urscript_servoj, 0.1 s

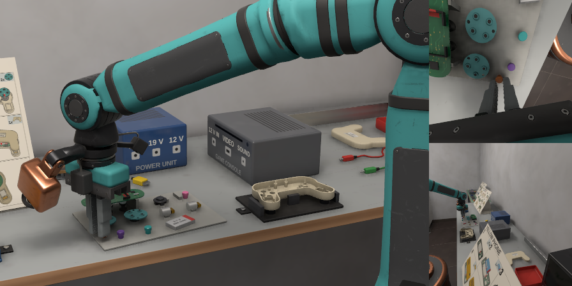R joints -39 -3 117 0 66 -80, 476 338 27, 0 0 -100, -87 -49 0, 12. Camera -591 572 542, 87 -37 -32, -39 -92 1
servoj([-0.6816, -0.0521, 2.0454, 0.0037, 1.1446, -1.4008])
rq_move(227)

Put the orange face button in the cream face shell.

servoj([-0.6808, -0.0545, 2.0427, 0.0036, 1.1510, -1.4014])
rq_move(237)
